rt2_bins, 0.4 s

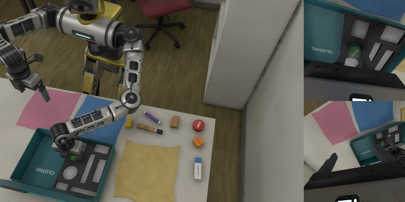R 458 -16 310, 0 0 -100, 0 100 0, 110. L 559 167 84, 0 0 -100, -18 98 0, 38. Base. Camera 833 647 1132, -52 -22 -82, -39 92 0

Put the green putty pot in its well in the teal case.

0 128 128 128 128 128 128 0 128 128 126 128 128 128 176 128 128 128
